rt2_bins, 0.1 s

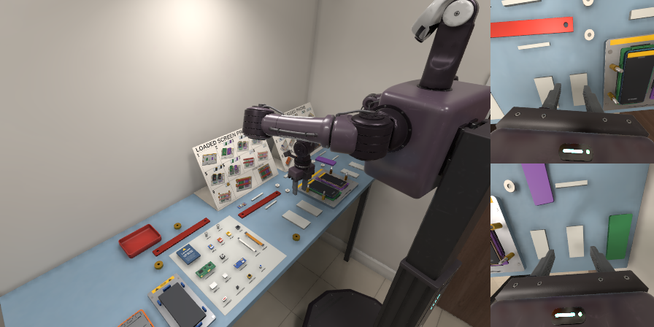R 455 -403 91, 0 0 -100, 21 -98 0, 70. L 390 99 91, -1 0 -100, 0 -100 0, 44. Base. Camera -250 796 774, 72 -47 -51, -55 -83 -1

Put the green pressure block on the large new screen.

0 129 110 128 128 128 128 94 128 128 128 128 128 128 154 128 128 128
